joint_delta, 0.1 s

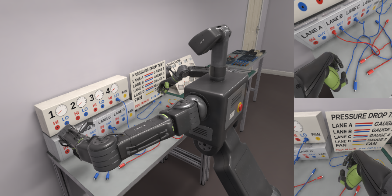R joints 59 66 -57 123 57 -62 91, 487 -191 187, 12 57 -81, 94 -33 -10, 4, tips 18 33 106, 18 61 108, 6 43 74, -10 40 67, -21 39 60. L joints 77 76 -89 83 111 -66 -4, 426 408 81, -45 -29 -85, -89 25 38, 4, tips 17 -33 106, 18 -61 108, 6 -43 74, -10 -40 66, -22 -39 60. Torso joints 425. Base. Camera -299 785 738, 62 -66 -42, -75 -66 -6

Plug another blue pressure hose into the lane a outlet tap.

Rt500500500i500500500m500500500r500500500l500500500 L487472520454532440310499t500500500i500500500m500500500r500500500l501500499 B500500500
